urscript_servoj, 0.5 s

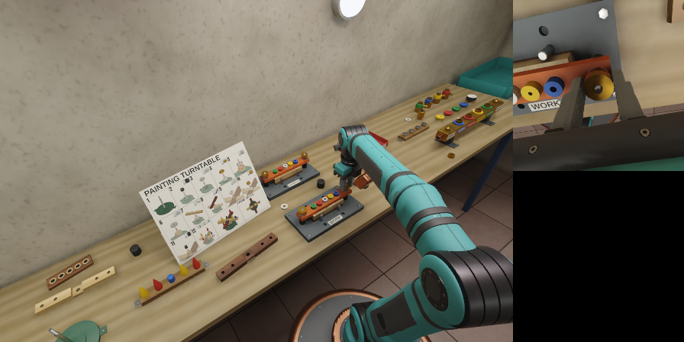R joints -25 -19 119 0 80 151, 418 166 91, 0 0 -100, 81 -59 0, 32. Base. Camera -401 145 840, 69 34 -64, 36 -93 -11
servoj([-0.4342, -0.3380, 2.0831, 0.0008, 1.3962, 2.6348])
rq_move(182)
set_base([0.000, 0.000, 0.0000])

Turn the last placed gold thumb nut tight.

servoj([-0.4321, -0.3366, 2.0839, 0.0014, 1.3959, 2.6409])
rq_move(138)
